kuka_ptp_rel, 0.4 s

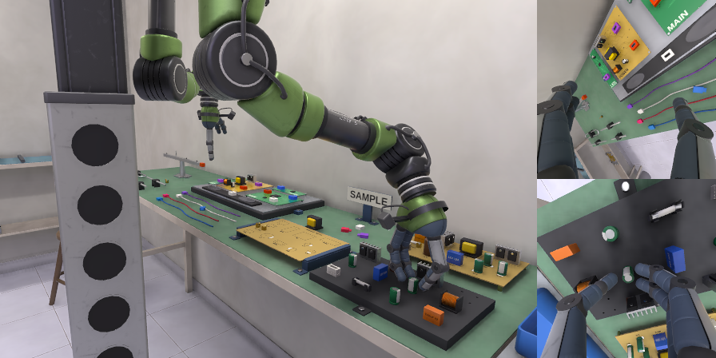R joints 5 -9 82 -41 -77 -79, 375 -315 48, 0 0 -100, 8 100 0, 24, tips 0 -21 146, 12 20 147, -12 20 147. L joints 52 -15 118 0 -110 1, 295 491 222, 33 43 -84, -52 -66 -55, 126, tips 0 75 145, 12 -74 147, -12 -74 147. Torso joints 839. Base. Camera -141 -709 342, 47 86 -19, 88 -47 1

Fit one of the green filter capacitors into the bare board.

R: PTP_REL {A1 0.29, A2 -0.19, A3 -0.04, A4 -0.07, A5 0.35, A6 -0.06}
R: GRIP(24.2)
